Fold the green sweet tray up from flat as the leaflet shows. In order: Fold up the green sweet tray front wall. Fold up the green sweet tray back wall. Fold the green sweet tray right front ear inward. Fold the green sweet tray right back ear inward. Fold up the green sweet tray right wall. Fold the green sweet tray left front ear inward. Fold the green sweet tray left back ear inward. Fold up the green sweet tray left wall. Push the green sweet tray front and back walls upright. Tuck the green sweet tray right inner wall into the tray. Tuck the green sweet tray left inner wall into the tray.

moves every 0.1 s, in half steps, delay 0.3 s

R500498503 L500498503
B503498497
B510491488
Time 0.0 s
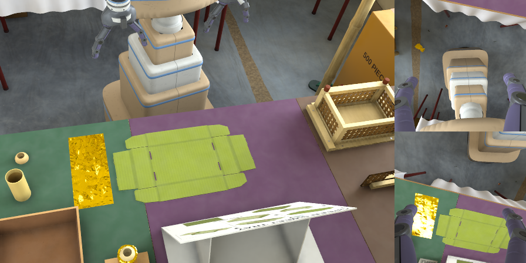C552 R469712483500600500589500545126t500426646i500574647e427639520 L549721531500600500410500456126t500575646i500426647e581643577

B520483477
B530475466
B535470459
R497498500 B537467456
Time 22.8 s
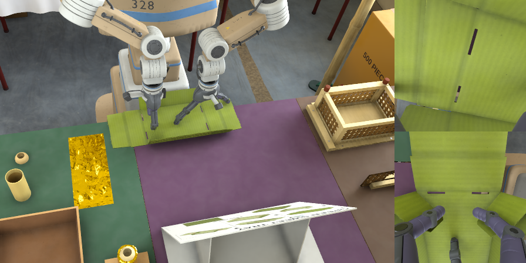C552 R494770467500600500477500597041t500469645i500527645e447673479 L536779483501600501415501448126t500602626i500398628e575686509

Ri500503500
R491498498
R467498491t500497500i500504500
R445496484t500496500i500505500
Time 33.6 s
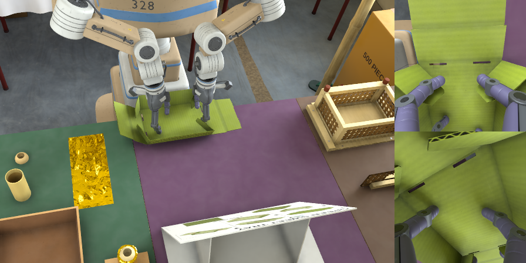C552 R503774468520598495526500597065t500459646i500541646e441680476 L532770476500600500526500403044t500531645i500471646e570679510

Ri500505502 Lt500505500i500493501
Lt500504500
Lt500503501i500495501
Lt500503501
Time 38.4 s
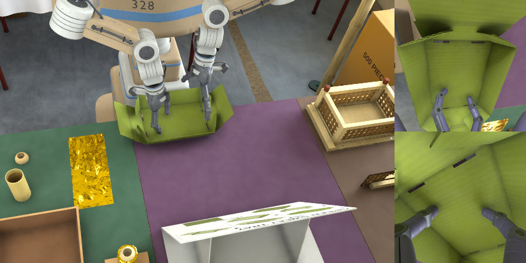C552 R503774468520598496526499597066t500459646i500541647e440680476 L527760478490597477534482408126t500601627i500397628e578668515

L506516458518506506500
Rt500500501 L506510462524504508500
Ri500505500 L503512482525504506500i500503502
L500506497516502505500
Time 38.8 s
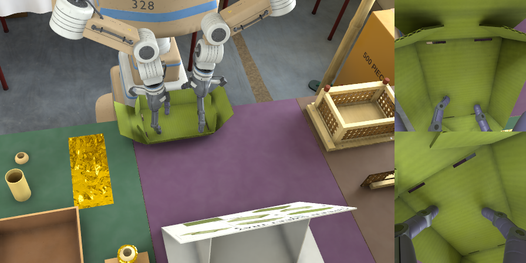C552 R503774468520598496526499597066t500459646i500541647e440680476 L525768475486598486527490404126t500601627i500396628e577675512

L499502502i500504503
Rt500499500i500504501 L499498502
Li500502501
R499498502
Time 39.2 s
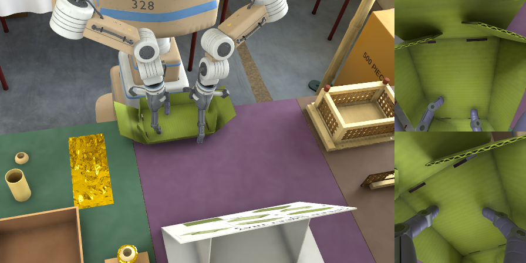C552 R503774468520598495526500596066t500459646i500541646e441680476 L526770471482598501524506403126t500601626i500397628e572680510

Ri500504501
hold
Ri500502500 Li500499499
R500498503500500500500i500501500 Li500498499
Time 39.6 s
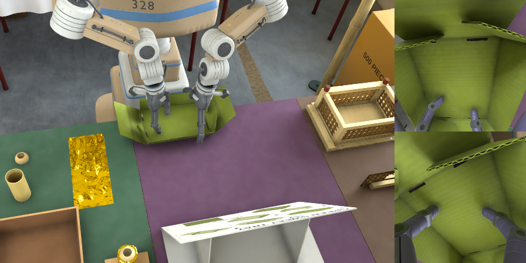C552 R503773468520598495526500596067t500459646i500542647e441680476 L525770471482598501524506403126t500601626i500400630e572680510

Li500498498
Li500498499
Ri500499500
hold
R499500502t500497500i500503500 L499496504t500488510i500501501
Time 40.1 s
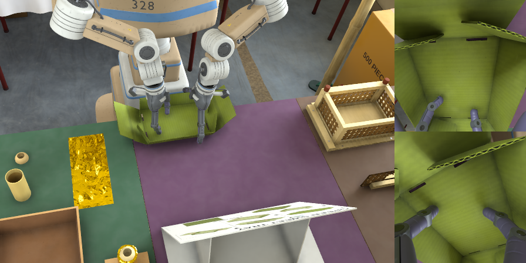C552 R503774468520598496526499596068t500459646i500543647e441680476 L525770471482598501524506403126t500601626i500398629e572680510

R499504504i500504500 L500492507498500499500
R499506504 L500488510496500499500t500488510
Rt500497500i500505500 L501488513496500499500t500499500i500504503
L502488511t500498500i500508506
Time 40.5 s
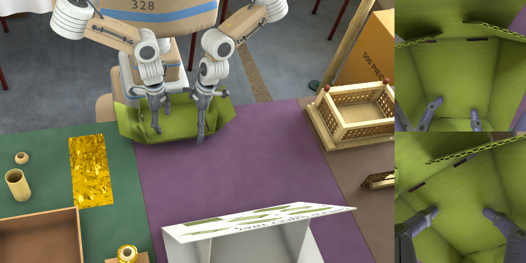C552 R503774468520598495526499597068t500458646i500542647e441680476 L525770471482598501524505403126t500598629i500396628e572680510

Ri500506500 L500488510498500499500t500495502i500513509
R499504502i500507500 L500486510496500499500t500493503i500512508
Rt500497500 L500486510t500493504i500510506
R499480502 L501490508497498498500t500494503
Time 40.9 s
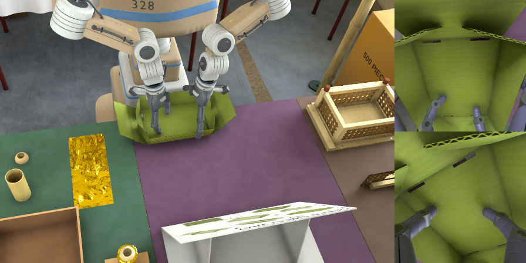C552 R503774468520598495526499596069t500456646i500542646e441680476 L525768473482598498524503403126t500590636i500399630e574678511

R499442502 L501496506498500499500t500492505i500508504
R494406501498500499500t500499500i500499500 L499498504t500490506i500510504
R484390501t500501500i500497500 L499500504t500491505i500510504
R468410486502500501500i500496500 L500502500t500492504i500510504
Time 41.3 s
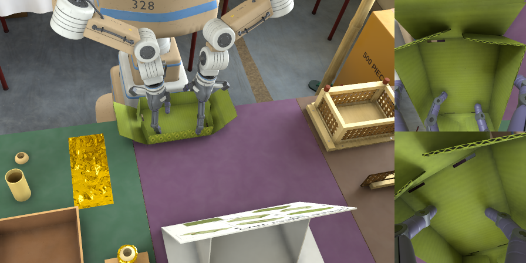C552 R503774468520598495526500596074t500456646i500546646e441679476 L526766474483598496525501403126t500584639i500410637e575676511

R450446461506504502500 L503502490
R434474444506506502500 L505502479i500507503
R427486437506506502500e454496498 L507500470t500495502i500507503
R424490442506504502500e457494501 L509500467t500495502i500508504
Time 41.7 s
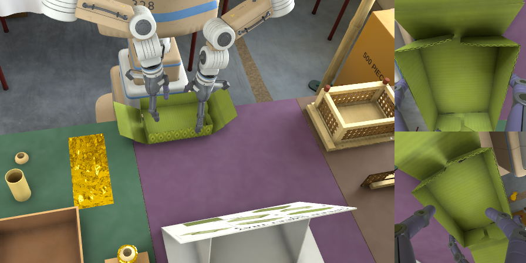C552 R500754467520598494526500596075t500454646i500546646e434668478 L526766474483598496525500403126t500577643i500417640e576676512

R421494449506504502500 L509500467500502500500i500509504
R416498458506506502500 L510500470t500494503i500510505
R412504468505506504500 L509500474i500511505
R415508474505506504500 L506498482t500493502
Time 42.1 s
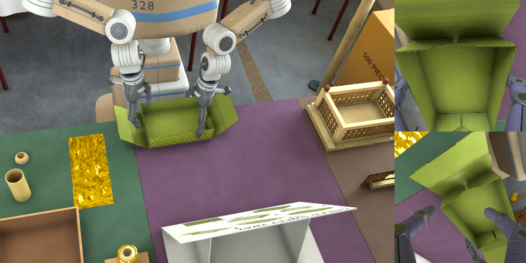C552 R486750455519598499530496595074t500455646i500545646e424666478 L527766469483598496525501403126t500573645i500418640e573677511

R424510482508506503500 Lt500493503i500512506
R448508489
R475502497 Li500513506
Lt500492503i500514506
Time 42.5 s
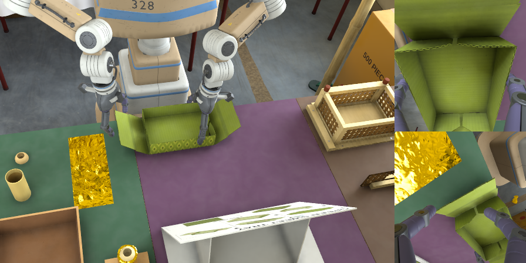C552 R468751447518598502534492594074t500455646i500545646e413667479 L528766463483598497524501403126t500573646i500418640e569678510

R502496504499502502500
hold
hold
hold
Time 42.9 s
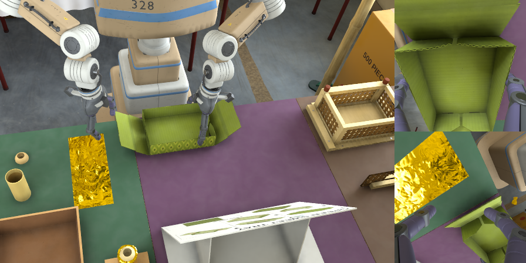C552 R461752445517598504535490593074t500455646i500545646e409668479 L528766463483598497524501403126t500573646i500418641e569678510

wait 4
R498516503501500498500t500510500i500488500
R494536501501498496500
R494546501502498494500t500511500i500488500
R496546502502498494500t500502500i500497500
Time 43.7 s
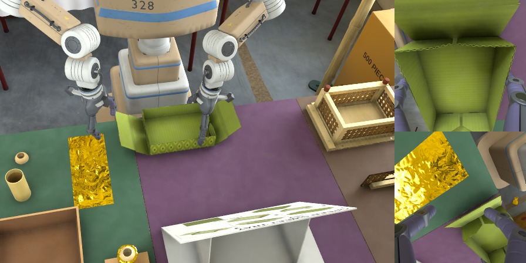C552 R461752446517599504536490593074t500455646i500545646e409668479 L528766463483598497524501403126t500573647i500418641e569678510

R499546502500500493500t500506499i500491499 Li500515506
R505538504500502493500t500502500i500497500
R529498511503514500500t500507499i500492499
R554456517504528508500t500502500i500498500e550474497
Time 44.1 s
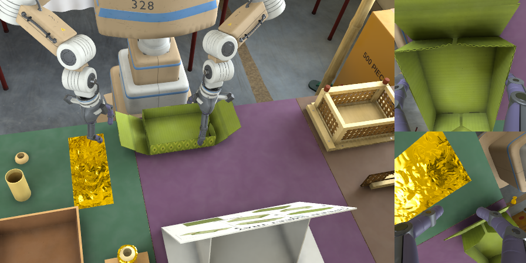C552 R460761445520598506535487593050t500466646i500532647e407674477 L528766463483598497524501403126t500573647i500418641e569678510

R565444520506538512500i500501500
R560460519506538512500
R565468520505538506500
R575472523506538505500
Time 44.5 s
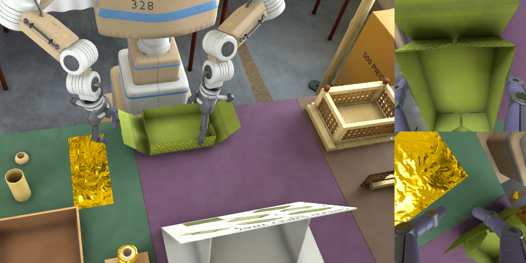C552 R465762447521598505543486589038t500471646i500526646e410675476 L528766463483599497524501403126t500573647i500418641e569678510

R573484522506538502500i500502500
R565500520506540502500i500502501
R550516517506540502500
R539526514507538500500
